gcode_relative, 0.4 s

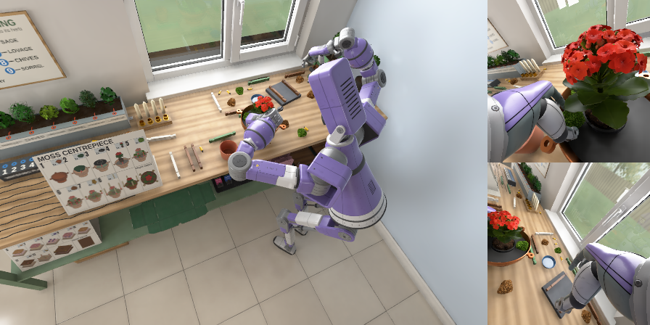R 422 -370 1132, 0 0 -100, 99 15 0, 43, tips 15 7 125, 15 86 125, 7 43 75, -10 40 66. L 502 -13 924, 3 -24 -97, -99 -11 0, 19, tips 15 -23 124, 15 -71 125, 7 -44 66, -10 -41 59. Base. Camera 101 784 1947, 26 -47 -84, -80 -59 9

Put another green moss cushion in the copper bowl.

T1 G91 G1 X0.0 Y0.0 Z0.0 A0.0 B0.0 C0.0 S43.3
T2 G91 G1 X0.1 Y-0.2 Z-8.0 A0.0 B0.0 C0.0 S4.6
T2 M100 (thumb) 0.0 1.0 -0.1
T2 M100 (index) -0.7 -1.7 -0.1
